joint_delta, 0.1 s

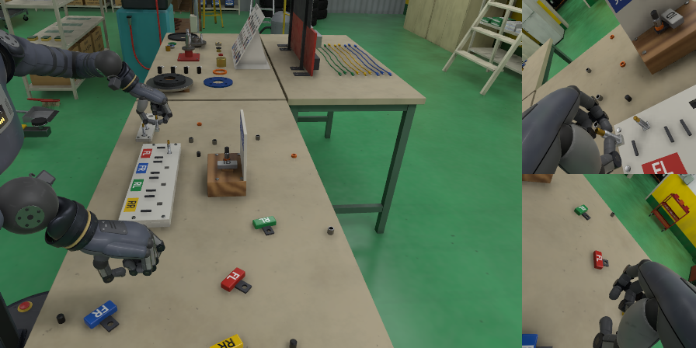R joints 50 109 -63 126 -92 34 -172, 401 -419 126, 6 1 -100, 96 26 6, 14, tips 17 27 107, 18 67 108, 6 44 74, -10 40 67, -21 39 60. L joints 44 60 -48 137 39 -87 62, 453 217 106, 6 0 -100, -100 2 -6, 0, tips 18 -35 106, 19 -54 108, 7 -45 62, -10 -42 56, -22 -41 51. Torso joints 654. Base. Camera 475 -925 621, 22 82 -52, 97 -24 3

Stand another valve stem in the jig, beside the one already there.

R499500498500499498500501t500500500i500500500m500500500r500500500l500500500 L524378440474426425528500t501494497i501505497m500500500r500500500l500500500 B500500500
